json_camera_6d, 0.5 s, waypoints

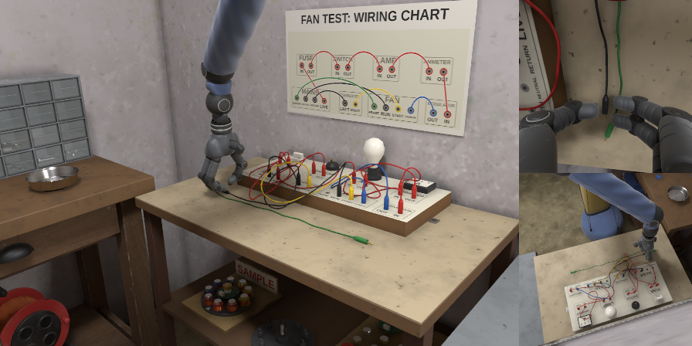R -102 39 1367, 3 89 45, -74 32 -59, 19, tips 0 -21 159, 15 21 160, -15 21 160. Base. Camera 496, -4 -95 -32
{"arm": {"position": [-0.102, 0.039, 1.367], "rotation": [0.669, 0.315, -0.673, -0.743, 0.320, -0.588], "gripper": 0.019, "thumb": [0.000, -0.021, 0.159], "index": [0.015, 0.021, 0.160], "middle": [-0.015, 0.021, 0.160]}, "base": [0.000, 0.000, 0.000]}

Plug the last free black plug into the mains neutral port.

{"arm": {"position": [-0.101, 0.060, 1.374], "rotation": [0.661, 0.319, -0.679, -0.749, 0.321, -0.579], "gripper": 0.007, "thumb": [0.000, -0.016, 0.157], "index": [0.015, 0.014, 0.159], "middle": [-0.015, 0.015, 0.158]}, "base": [0.000, 0.000, 0.000]}
